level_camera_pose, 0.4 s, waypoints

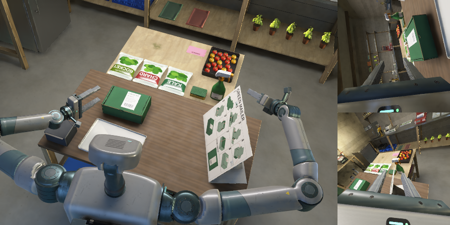R 492 1188 1083, -28 49 83, 87 50 0, 55. L -269 1308 1144, 63 14 76, -9 99 -11, 69. Base. Camera 1529, 5 78 62, 100 -7 0
R623797521472549583587550500055 L433827536563514576491599489069 B500500500

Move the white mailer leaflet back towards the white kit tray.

R620802513472549583587550500055 B500501500
